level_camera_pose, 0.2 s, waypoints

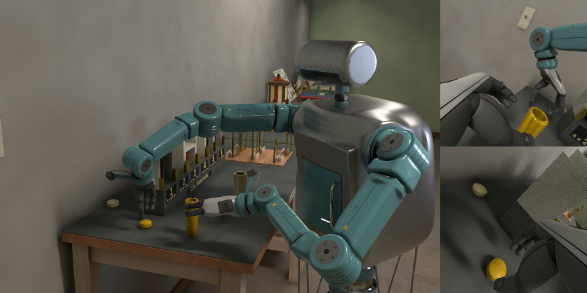R -231 562 1377, 0 100 0, 15 0 99, 55, tips 15 12 124, 21 82 126, 4 82 126. L -52 509 1280, -50 38 78, 84 0 54, 61, tips 15 -9 125, 21 -85 125, 4 -85 125. Base. Camera 612, 0 25 97, 100 -1 0
R442640594500600500515500599055t500500500i500500500m500500500 L487627570450538578584500554061t500500500i500500500m500500500 B500500500

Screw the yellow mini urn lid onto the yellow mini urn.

R442641594500600499514501599055 L487627570449538577584500555060
